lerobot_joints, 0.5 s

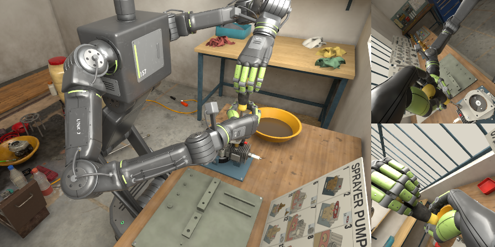R joints 35 43 -40 106 119 -34 28, 459 -32 1088, -32 95 -3, 95 32 -1, 16, tips 17 28 124, 24 59 125, 10 60 124, -10 43 56, -22 42 51. L joints 103 23 -82 85 119 -71 -31, 452 -31 1154, 0 -1 -100, 8 100 -1, 22, tips 16 -34 123, 22 -71 125, 4 -71 125, -12 -65 122, -28 -67 109. Torso joints 452. Base. Camera 604 -639 1476, -40 70 -60, 87 48 -2
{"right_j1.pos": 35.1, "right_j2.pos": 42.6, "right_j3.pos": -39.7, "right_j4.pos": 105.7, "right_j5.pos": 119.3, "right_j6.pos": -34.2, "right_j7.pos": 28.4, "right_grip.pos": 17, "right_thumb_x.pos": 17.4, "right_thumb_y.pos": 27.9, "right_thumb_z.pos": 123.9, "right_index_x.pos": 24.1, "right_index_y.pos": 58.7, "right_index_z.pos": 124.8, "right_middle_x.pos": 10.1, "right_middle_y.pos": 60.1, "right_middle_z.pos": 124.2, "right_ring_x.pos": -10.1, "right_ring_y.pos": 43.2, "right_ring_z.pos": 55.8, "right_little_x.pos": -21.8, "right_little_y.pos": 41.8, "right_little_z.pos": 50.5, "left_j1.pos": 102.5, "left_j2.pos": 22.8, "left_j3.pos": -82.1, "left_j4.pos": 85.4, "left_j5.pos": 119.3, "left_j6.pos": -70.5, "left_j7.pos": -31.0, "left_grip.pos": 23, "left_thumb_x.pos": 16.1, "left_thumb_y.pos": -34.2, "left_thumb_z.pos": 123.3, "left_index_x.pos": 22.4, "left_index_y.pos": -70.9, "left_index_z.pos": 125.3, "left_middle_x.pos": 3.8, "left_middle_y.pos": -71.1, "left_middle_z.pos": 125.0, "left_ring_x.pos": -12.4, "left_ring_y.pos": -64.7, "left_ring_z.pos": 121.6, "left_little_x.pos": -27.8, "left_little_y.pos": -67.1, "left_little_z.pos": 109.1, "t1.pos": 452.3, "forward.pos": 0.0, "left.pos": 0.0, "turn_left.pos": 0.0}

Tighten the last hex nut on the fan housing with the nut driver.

{"right_j1.pos": 35.1, "right_j2.pos": 42.5, "right_j3.pos": -39.7, "right_j4.pos": 105.6, "right_j5.pos": 119.3, "right_j6.pos": -34.3, "right_j7.pos": 28.2, "right_grip.pos": 33, "right_thumb_x.pos": 16.8, "right_thumb_y.pos": 19.8, "right_thumb_z.pos": 123.3, "right_index_x.pos": 24.4, "right_index_y.pos": 69.2, "right_index_z.pos": 124.8, "right_middle_x.pos": 10.7, "right_middle_y.pos": 69.5, "right_middle_z.pos": 124.4, "right_ring_x.pos": -10.1, "right_ring_y.pos": 42.2, "right_ring_z.pos": 56.8, "right_little_x.pos": -21.8, "right_little_y.pos": 40.8, "right_little_z.pos": 51.5, "left_j1.pos": 102.6, "left_j2.pos": 22.7, "left_j3.pos": -82.1, "left_j4.pos": 85.4, "left_j5.pos": 119.3, "left_j6.pos": -70.6, "left_j7.pos": -31.0, "left_grip.pos": 7, "left_thumb_x.pos": 18.1, "left_thumb_y.pos": -58.6, "left_thumb_z.pos": 113.2, "left_index_x.pos": 20.6, "left_index_y.pos": -52.1, "left_index_z.pos": 119.8, "left_middle_x.pos": 4.5, "left_middle_y.pos": -59.6, "left_middle_z.pos": 121.5, "left_ring_x.pos": -12.4, "left_ring_y.pos": -64.6, "left_ring_z.pos": 121.6, "left_little_x.pos": -27.7, "left_little_y.pos": -67.4, "left_little_z.pos": 108.7, "t1.pos": 452.3, "forward.pos": 0.1, "left.pos": 0.0, "turn_left.pos": 0.0}
